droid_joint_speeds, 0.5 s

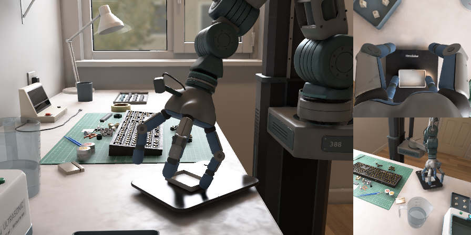R joints 24 56 8 138 -12 10 112, 345 -414 60, 28 -35 -90, -95 6 -32, 115, tips 0 -66 158, 65 0 158, 0 68 157, -69 0 157. Torso joints 493. Camera 1030 -427 312, -98 3 -22, 3 100 0

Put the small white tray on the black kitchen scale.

[-0.02, 0.03, 0.00, -0.01, -0.01, 0.01, -0.01, 0.16, 0.000, -0.021, 0.000, 0.023, 0.000, 0.000, 0.000, 0.024, 0.000, -0.022, 0.000, 0.000, 0.000]
